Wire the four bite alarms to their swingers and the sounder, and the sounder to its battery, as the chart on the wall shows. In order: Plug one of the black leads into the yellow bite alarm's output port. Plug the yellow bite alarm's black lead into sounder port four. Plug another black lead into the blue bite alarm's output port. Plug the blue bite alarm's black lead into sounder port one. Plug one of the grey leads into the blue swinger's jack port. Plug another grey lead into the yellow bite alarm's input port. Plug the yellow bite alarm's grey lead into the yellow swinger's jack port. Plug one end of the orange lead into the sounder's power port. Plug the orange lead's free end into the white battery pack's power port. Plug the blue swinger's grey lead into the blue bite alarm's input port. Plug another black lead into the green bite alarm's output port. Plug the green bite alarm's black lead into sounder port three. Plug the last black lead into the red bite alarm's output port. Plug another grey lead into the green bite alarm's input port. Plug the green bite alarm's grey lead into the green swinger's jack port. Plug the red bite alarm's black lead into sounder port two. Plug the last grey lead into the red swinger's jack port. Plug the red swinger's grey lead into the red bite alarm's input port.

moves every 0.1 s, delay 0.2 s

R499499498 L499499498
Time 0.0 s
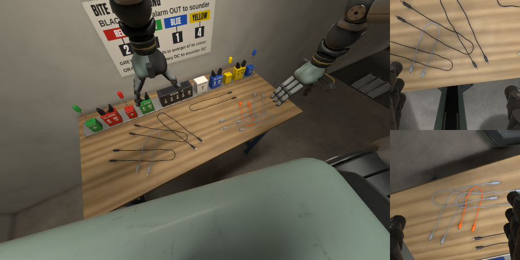C558 R606600356500600499403500476126t500425645i523574647m500574647r477574647e625505286 L471579337500600499597500525126t500576645i523426647m500426647r477426647e420488281 E485558

hold
R500498498
R501498498501501500500
R502499497501502501500
R503499496501503502500
R504499496501504502500e503502496
R504498496501504502500e503501495
R504499495502504502500e505503493
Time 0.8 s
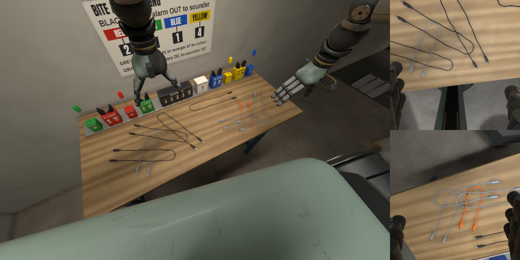C558 R607600355498600501402498479126t500425645i523574647m500574647r477574647e627507284 L471579337500600499597500525126t500576645i523426647m500426647r477426647e420488281 E485558

R504500494502505503500e507505491 L499500499
R504500494502506504500e507507491
R503501494502506504500
R502502493502506504500
R501503494501506505500
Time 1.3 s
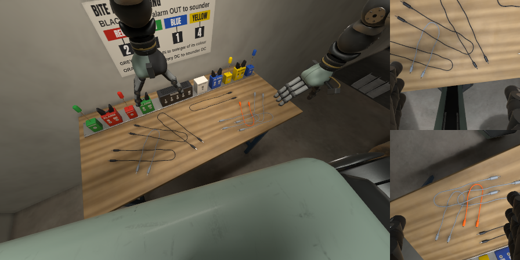C558 R610600353492600504401492488126t500425645i523574647m500574647r477574647e631510278 L471579337500600499597500525126t500576645i523426647m500426647r477426647e420488282 E485558

R500504494501507506500
R498504495502507506500
R495505495502506507500
R493506496502505507500e509518492 L499499498
R490507497501505508500e509522495
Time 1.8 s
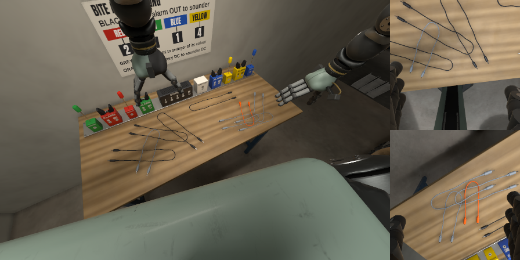C558 R609603351482598509402482500126t500425645i523574647m500574647r477574647e636517271 L471579337500600499597500525126t500576645i523426647m500426647r477426647e420488281 E485558

R487507498501505508500e508522496
R485507499501505508500e507522497
R481507500501504509500e507524498
R478506501501503509500e505525502
R474506503500502509500e504525506
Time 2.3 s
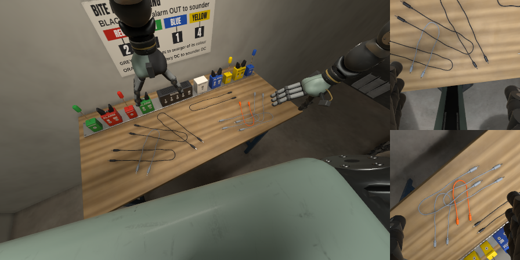C558 R603607351468594513406467509126t500425645i523574647m500574647r477574647e640528268 L471579337500600499597500525126t500576645i523426647m500426647r477426647e420488281 E485558

R471506504500500509500e502525510
R468506504500499509500e501524511
R464505505500497508500e499524516
R461505505499494508500e497524523
R459504505499492507500e494521526
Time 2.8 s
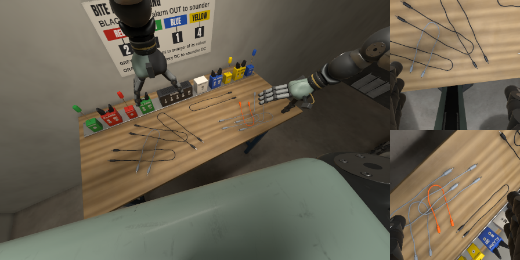C558 R587611354453587513413452510126t500425645i523574647m500574647r477574647e641541272 L471579337500600499597500525126t500576645i523426647m500426647r477426647e420488282 E485558

R457502505500491505500
R458500503500491503500e490515529
R458498502500490502500e488509531 Le501500503
R460497500500489500500e487503532
R459494499501487498500e483499535
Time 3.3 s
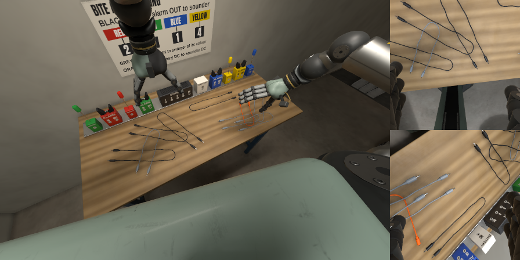C558 R564613356444582504417444497126t500425645i523574647m500574647r477574647e637550287 L471579337500600499597501525126t500576645i523426647m500426647r477426647e420489282 E485558

R461493498502487496500e481496534
R467493497503489494500e483492530
R473493496503490493500e483489527
R478492496504490492500e483484524
R482492496504490491500e482482523
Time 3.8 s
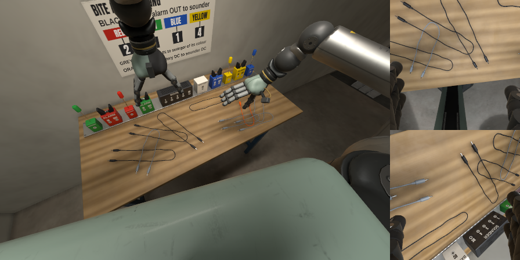C558 R545610356450586495416450478126t500425645i523574647m500574647r477574647e628547303 L471579337500600499597501525126t500576645i523426647m500426647r477426647e420488281 E485558

R486492497504492491500e481480520
R488492498505492491500e483479517
R492492499505493491500e484480514
R496491499505494490500e484479512
R498491499505495491500e484480510
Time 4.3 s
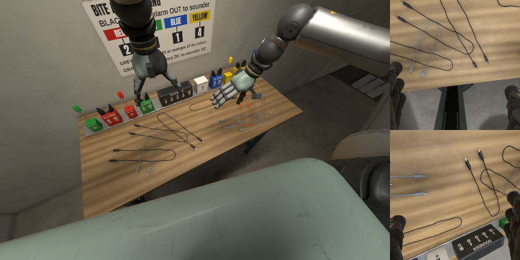C558 R538606355466594495415467460126t500425645i523574647m500574647r477574647e619536312 L471579337500600499597501525126t500576645i523426647m500426647r477426647e420488281 E485558

R499491500504496492500e486481508
R501492501504497492500e488482506
R501492501504497493500e488483505
R501493501504498494500e489486504
R502493501504498495500e490488503
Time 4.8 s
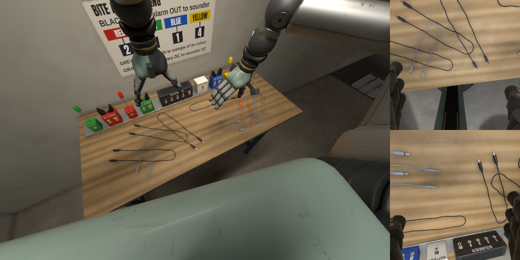C558 R538602356482598501414484451126t500425645i523574647m500574647r477574647e613526316 L471579337500600499597501525126t500576645i523426647m500426647r477426647e420488281 E485558

R502494500503498495500e492489502
R502495500502499496500e494492502
Re495495502
R500498499501500499500
hold
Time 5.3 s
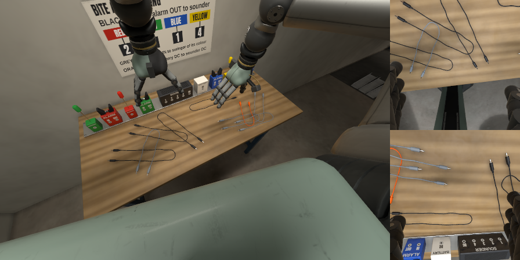C558 R539599358490599505415494447126t500425645i523574647m500574647r477574647e610521316 L471579337500600499597501525126t500576645i523426647m500426647r477426647e420488281 E485558

hold
hold
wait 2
R498498497
hold
hold
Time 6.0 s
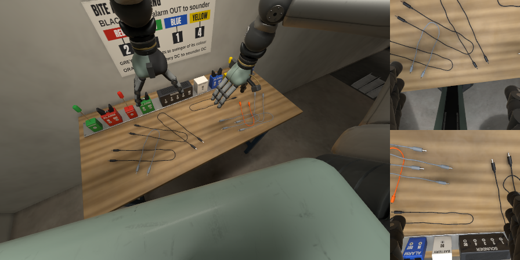C558 R539599357490599506415495447126t500425645i523574647m500574647r477574647e610520316 L471579337500600499597501525126t500576645i523426647m500426647r477426647e420488281 E485558

hold
B500499500
B501495501
B503489503
B506481505
B508474507
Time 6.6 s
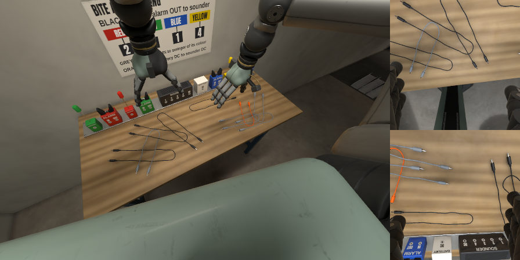C558 R540599357491599506415495447126t500425645i523574647m500574647r477574647e611520317 L471579337500600499597500525126t500576645i523426647m500426647r477426647e422488282 E485558

B510467508
B511461510
B512455511
B514449513
B516446514
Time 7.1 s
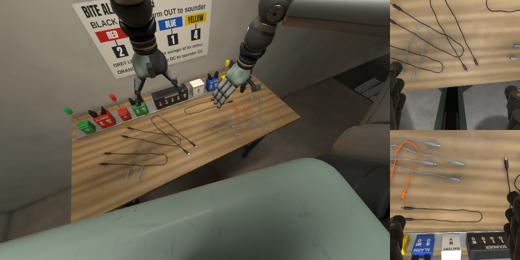C558 R539599357491599506415495447126t500425645i523574647m500574647r477574647e612520318 L471579337500600499597500525126t500576645i523426647m500426647r477426647e423488283 E485558

B518442515
B518440515
B518438516
B519436517
B519436516
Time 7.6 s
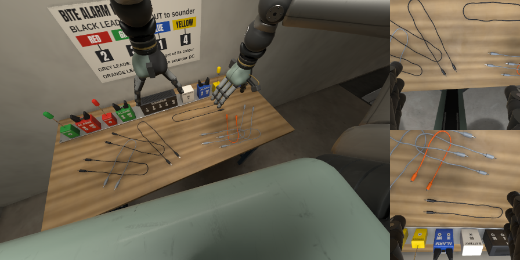C558 R539599357490599506415495447126t500425645i523574647m500574647r477574647e612520318 L471579337500600499597500525126t500576645i523426647m500426647r477426647e423488283 E485558

B518437516
B518437516
B518439516
B517443515
B516446514
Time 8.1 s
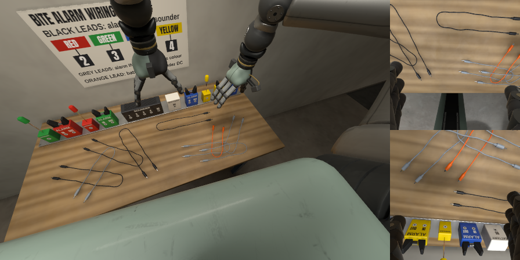C558 R539599357490599506415495447126t500425645i523574647m500574647r477574647e612520318 L471579337500600499597501525126t500576645i523426647m500426647r477426647e422488283 E485558

B514451512
B513455511
B511462510
B509467508
B507473507
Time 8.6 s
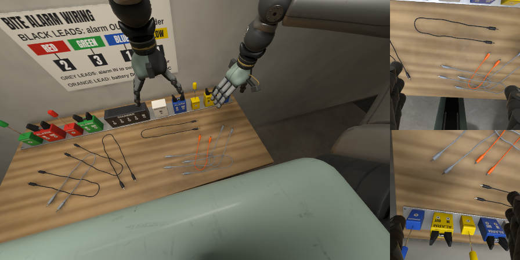C558 R539599357490599506415495447126t500425645i523574647m500574647r477574647e610520317 L471579336499600499597501525126t500576645i523426647m500426647r477426647e421488282 E485558

B505481505
B503489503
hold
hold
hold
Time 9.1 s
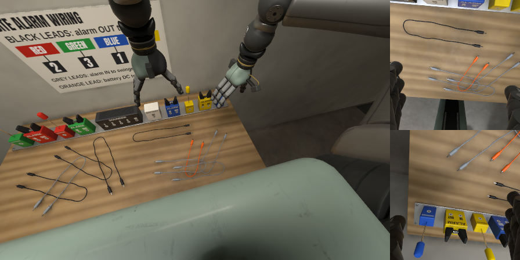C558 R539599357490599506415495447126t500425645i523574647m500574647r477574647e609520315 L471579336499600499597501525126t500576645i523426647m500426647r477426647e419488281 E485558

hold
hold
hold
R500499499
hold
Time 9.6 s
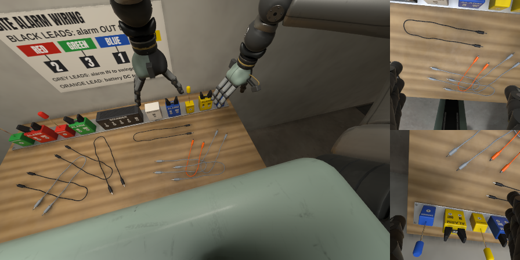C558 R539599357490599506415495447126t500425645i523574647m500574647r477574647e610520316 L471579337500600499597500525126t500576645i523426647m500426647r477426647e420488282 E485558

hold
hold
E502499
E517493
E540482
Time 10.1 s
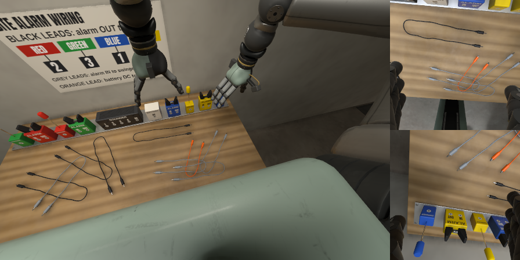C558 R539599357490599506415495447126t500425645i523574647m500574647r477574647e610520316 L471579337500600499597500525126t500576645i523426647m500426647r477426647e420488282 E485558

E557475
E555476
hold
hold
hold
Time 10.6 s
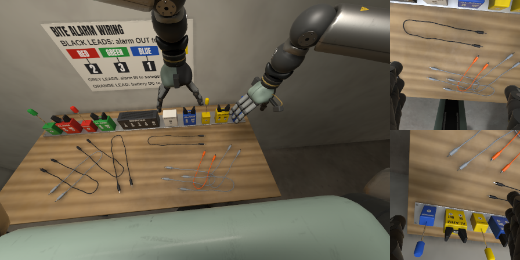C553 R565601345492599508406495467126t500425645i523574647m500574647r477574647e625522289 L494581339500600499600501503126t500576645i523426647m500426647r477426647e432490296 E498553

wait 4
Li500499500r500499500
Li500493497r500493497
Li500486493r500486493
Li500482490r500482490
Li500480487r500480487
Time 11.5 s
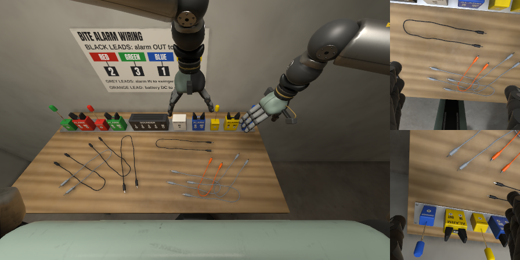C552 R569601342492599508405495470126t500425645i523574647m500574647r477574647e627522284 L498581339499600499600501499126t500576645i523422645m500426647r477422645e435490299 E500552

Li500485489r500485489
Li500490492r500490492
hold
hold
Ri500501500r500501500
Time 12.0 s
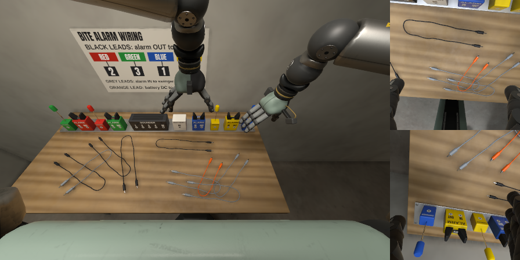C552 R569601342492599508405495470126t500425645i523574647m500574647r477574647e627522284 L498581339499600499600501499126t500576645i523399630m500426647r477399630e435490299 E500552

Ri500508497r500508497
Ri500514493r500514493
Ri500524485r500524485
hold
Ri500515489r500515489
hold
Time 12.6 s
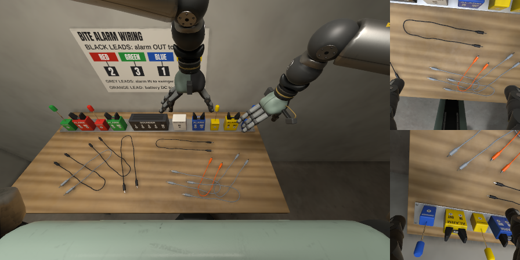C552 R569601342492599508405495470126t500425645i523595635m500574647r477595635e627522284 L498581339499600499600501499126t500576645i523398629m500426647r477398629e435490299 E500552

hold
hold
R492504499500505500500t500503500m500497500e496496504 L489504497500494500500t500497500m500503500
R485511499500512500500t500506500m500494500e491494509 L477509496499488500500t500494500m500506500
R475518499501519500500t500509500m500491500e486497516 L462514495499481500500t500491500m500509500
R468523498501524500500t500510500m500490500 L451518495498475500500t500490500m500510500
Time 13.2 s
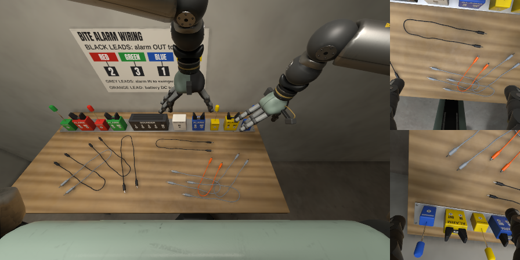C552 R567603342492599509403495476126t500426645i523602630m500572647r477602630e624521286 L495582339499600499600501506126t500574645i523398629m500428647r477398629e430491299 E500552

R465526498501527500500t500510500m500490500 L445521494498471500500t500490500m500511500
R465527499501527500500t500508500m500490500 L446521493498471500500t500492500m500511500
R465528499502529500500t500507499m500489499 L446521492498470500500t500494500m500511500
R465528499502529500500t500506499m500489499e464509532 L446521493498470500500t500494500m500511500e455519488
R465528499502529500500t500506499m500489499e460510531 L446521492498470499500t500494499m500511498e456519484
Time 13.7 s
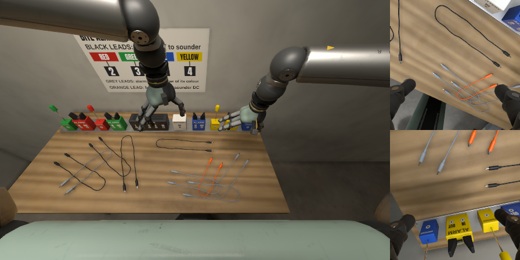C552 R551617342498599513403496522099t500439646i523602630m500556647r477602630e612524301 L469593336501600496585501552099t500560646i523398629m500444647r477398629e406501297 E500552

R466527499502528500500t500507500m500489496 L447520492499471499500t500493499m500511494
R465527499501528500500t500508500m500489491 L446521493499471499500t500492499m500511489
R466528500501529499500t500509500m500489487 L446522493498471499500t500491500m500511487
R467527500501528499500t500509497m500490488 L448521493498471499500t500491497m500510490
R469528500501526499500t500509494m500490493 L447520493499470500500t500490494m500510494e469524473
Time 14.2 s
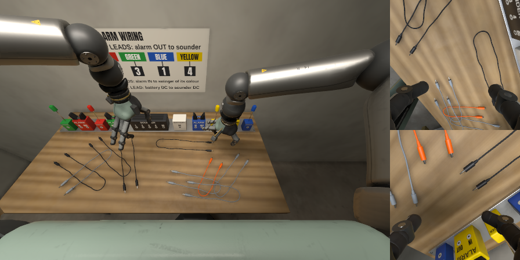C552 R532632342507599514428495570072t500449645i523602630m500538640r477602630e589532317 L440605333506600495543502590071t500552645i523398629m500463639r477398629e381514286 E500552

R476526500501520500500t500509491m500490497 L448520493499471499500t500491491m500510498e472523471
R484526499501514500500t500509488m500494499 L448520492500470499500t500491488m500506499e473525468
R493522499501507500500t500510489m500495500 L449520492500471499500t500491489m500506500
R498519499501503500500t500510492m500495500 L450520493500472499500t500491492m500505499
R500511499t500508496 L449520492500471499500t500492497m500504500e483535471
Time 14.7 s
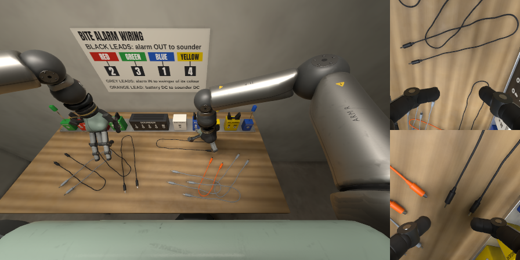C552 R518648342514598511460495591043t500464634i523602630m500524631r477602630e572544322 L411617330512599498488503599042t500536634i523398629m500476631r477398629e365529267 E500552

Rt500507499 L448521492500470499500t500493499m500502500e487535473
Rt500506501e499497500 L449521492500471499500t500494500e489530473
Rt500502501 L452519493500473500500t500498500e492523478
R502499499t500503500i500499501m500495498r500499501 L463514494500479500500t500497499i500502502m500505498r500502502
Rt500501500i500501500m500500499r500501500 L474509496501485500500t500499500i500499500m500500499r500499500
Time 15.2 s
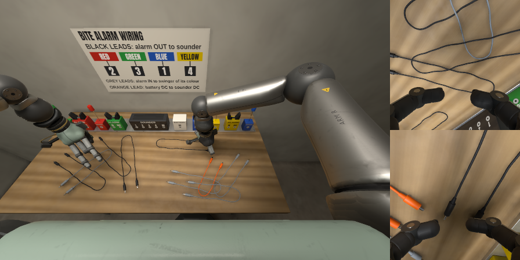C552 R518652343514598512461494592028t500475629i523602630m500520631r477602630e571545323 L382629327515599505437506578028t500526629i523398629m500480631r477398629e358546251 E500552

Rt500503500m500501500 L488503498501492501500t500496500m500499500
Rt500503500 Li500501501m500502499r500501501
Lt500499500i500500499m500499501r500500499
Ri500501499 L501499499t500499500
Lt500499500
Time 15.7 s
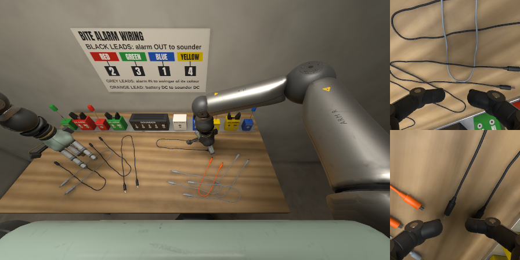C552 R518652343514598512461495592025t500477629i523602630m500520630r477602630e572545323 L372632326513599508424505564023t500523629i523399631m500482630r477399631e357549248 E500552

Li500498498r500498498
R502499499 L502498498i500498498r500498498
L503498498
R502500499
Li500498498r500498498
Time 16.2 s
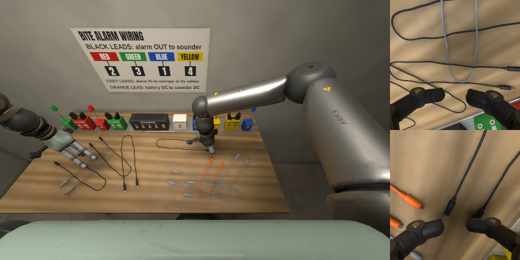C552 R518652343514598512461495592024t500478629i523601630m500520630r477601630e572545323 L372632326513599508424505565023t500522629i523402633m500481631r477402633e357549248 E500552

Li500495496r500495496
R501499499
R501505500
R500515500
R499521500 Li500498498r500498498
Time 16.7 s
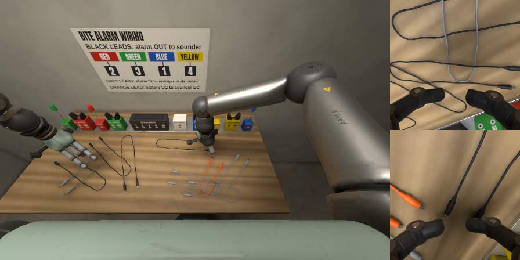C552 R518653343514598512461495592024t500478629i523601630m500520630r477601630e572546323 L372632326513599508424505565023t500522629i523399631m500481631r477399631e357549248 E500552

R499520501
R499518500
R500515500 Li500498498r500498498
R501510499t500503500m500497500 Li500497497r500497497
R501505499t500505500m500495500
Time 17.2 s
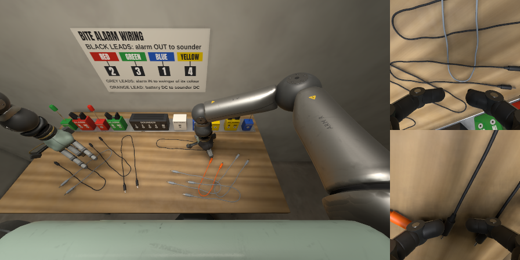C552 R518663343514598512461495592024t500478629i523601630m500520630r477601630e569553323 L372632326513599508424505565023t500522629i523400631m500481631r477400631e357549248 E500552

hold
Rm500495500
Rt500503500m500495500
Rm500495500
Rt500503500m500495500
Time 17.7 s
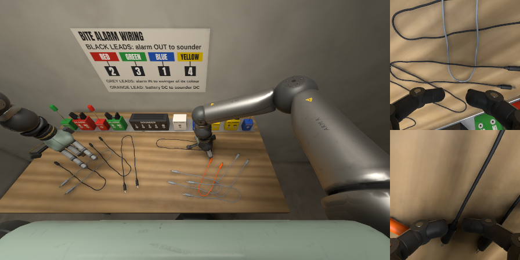C552 R518665344514598512461495592013t500483629i523601630m500514630r477601630e569554323 L372632326513599508424505565023t500522629i523399631m500481631r477399631e357549248 E500552

Rt500503500m500495500 L501498499
Rt500504500m500495500
Rt500502499i500501499m500496498r500501499
Rt500506496i500498502m500489492r500498502
Rt500513492i500495504m500480485r500495504
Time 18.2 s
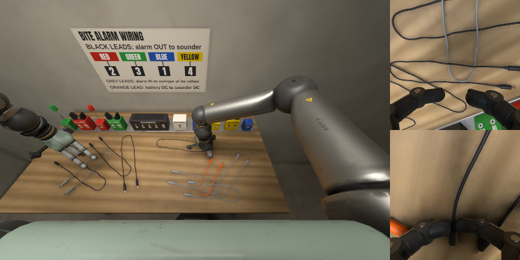C552 R518665344514598512461495592003t500486629i523601630m500507630r477601630e569554323 L372632326513599508424505565023t500522629i523399631m500481631r477399631e357549248 E500552

Rt500511494i500492506m500484489r500492506
Rt500507497i500493506m500490494r500493506
Rt500507497i500494505m500488494r500493505
Rt500509495i500493505m500486491r500493504
Rt500511494m500483489r500493504
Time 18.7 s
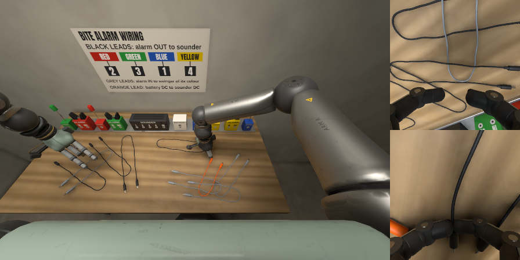C552 R517665344514598512461494592000t500488628i523596635m500506629r477593637e569554323 L372632326513599508424505565023t500522629i523399631m500481631r477399631e357549248 E500552

R502494499499500500500t500513492i500493505m500480485r500494504e497494501
R502484498t500514491m500478483r500493504
R502469499t500514491
R504454500500498500500t500511494m500482488r500497501
R513459501499491501500t500509495i500501499m500486491r500497501
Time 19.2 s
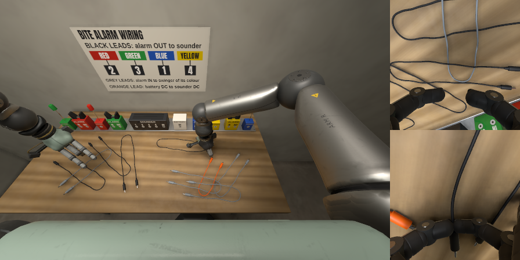C552 R518656343514598512461494592000t500489628i523587641m500505630r477582644e571547323 L372631326513599508424505565023t500522629i523399631m500481631r477399631e357548247 E500552

R527475504498480503500t500507497m500489494r500497501e535479492
R537492507497473503500t500508495m500486491r500496501e543488489
R540500508497471503500t500510494m500484489r500498501e544493486
R540503507497471504500t500512493i500505497m500482487e541496484
R538501507497471503500t500513492m500480485
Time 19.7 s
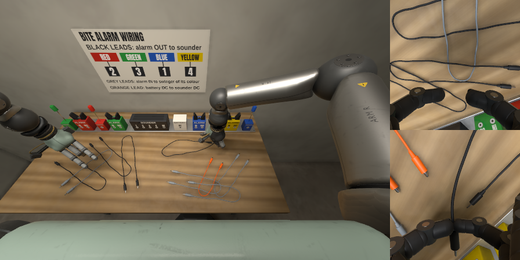C552 R532646347505599511430495572000t500489629i523583643m500505631r477577645e590539318 L372632326513599508424505565023t500522629i523399631m500481631r477399631e357549248 E500552

R538501507497471502500t500514491m500478483
R538502507496471502500t500515490m500476482
R538502508496471502500
R537503509496472501500m500476481
R532506511497477500500e508506496
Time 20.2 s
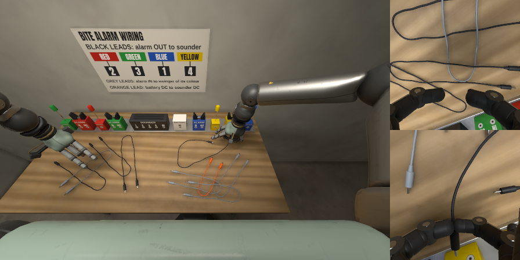C552 R552648351496600504403495525000t500490629i523588640m500505631r477578645e607537309 L372632326513599508424505565023t500522629i523399631m500481631r477399631e357549248 E500552

R520512513498485500500e500511502
R512516514499491500500e494512506
R506516514t500514490m500478483
R502511510t500511493i500499501m500482488r500498501
R501505503t500508495m500487492
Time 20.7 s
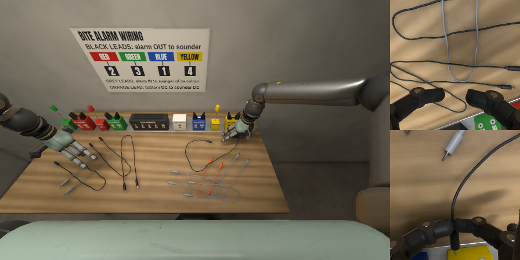C552 R562654359495600499400495499000t500490629i523589640m500505631r477578645e607542309 L372632326513599508424505565023t500522629i523399631m500481631r477399631e356549248 E500552

R501501499501499500500r500499500
Ri500501499
R501499499t500508495r500501499
Ri500500499 L501499499
R500498502498500500500i500497501
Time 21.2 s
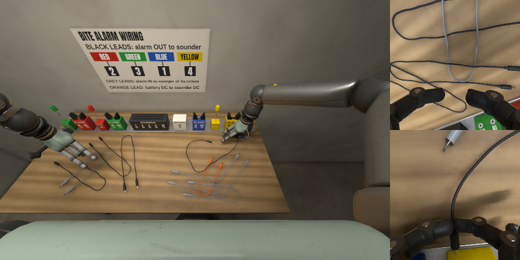C552 R563656360495600499400495498000t500489629i523588641m500505631r477576646e606543310 L372632326513599508424505565023t500522629i523399631m500481631r477399631e356549248 E500552

R499495506496499500500i500495503r500501500
R499494509495499500500i500493504e485504509
R500496511e489509507
R501500510i500497501
R501502508
